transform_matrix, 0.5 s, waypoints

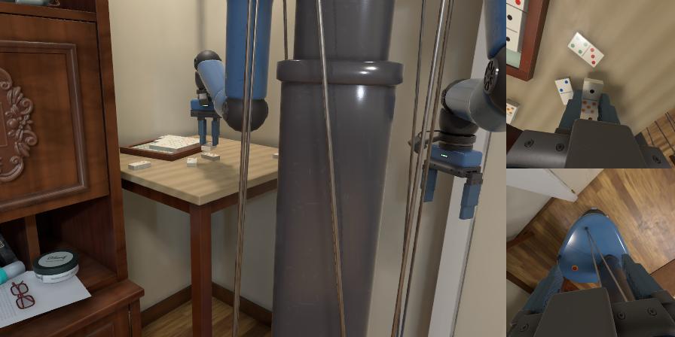R 153 -211 798, 0 0 -100, -76 -65 0, 94. L 320 422 852, 0 0 -100, 10 -100 0, 28. Base. Camera -712 -74 1078, 91 31 -26, 33 -94 2
right matrix: 0.647 -0.762 -0.001 0.153 -0.762 -0.647 0.001 -0.211 -0.002 0.000 -1.000 0.798; gripper: 0.094
left matrix: 0.995 0.098 0.004 0.320 0.098 -0.995 -0.003 0.422 0.004 0.004 -1.000 0.852; gripper: 0.028
base: 0.000 0.000 0.000

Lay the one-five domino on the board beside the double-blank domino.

right matrix: 0.647 -0.762 -0.002 0.153 -0.762 -0.647 0.001 -0.210 -0.002 0.001 -1.000 0.798
left matrix: 0.423 0.906 -0.002 0.370 0.906 -0.423 0.003 0.523 0.002 -0.003 -1.000 0.860; gripper: 0.022
